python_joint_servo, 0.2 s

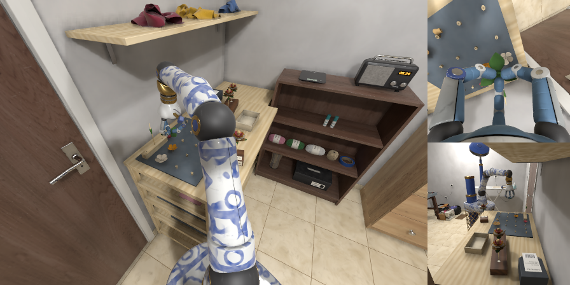R joints 32 34 26 62 -8 84 -68, 587 -127 1055, 5 10 -99, 51 85 12, 8, tips 0 -14 133, 11 6 132, -8 6 133. Torso joints 470. Base. Camera 7 99 1504, 60 -48 -65, -62 -78 0
arm.servo_j([0.550, 0.598, 0.462, 1.087, -0.141, 1.472, -1.187])
arm.gripper.move(0.008)
arm.move_thumb(0.000, -0.014, 0.133)
arm.move_index(0.011, 0.006, 0.132)
arm.move_middle(-0.008, 0.006, 0.133)
torso.move(0.470)
base.move(0.000, 0.000, 0.000)

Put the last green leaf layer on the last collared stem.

arm.servo_j([0.554, 0.597, 0.462, 1.089, -0.139, 1.472, -1.191])
arm.gripper.move(0.000)
arm.move_thumb(0.000, -0.010, 0.130)
arm.move_index(0.008, 0.004, 0.130)
arm.move_middle(-0.007, 0.004, 0.132)
base.move(0.012, 0.023, -0.020)
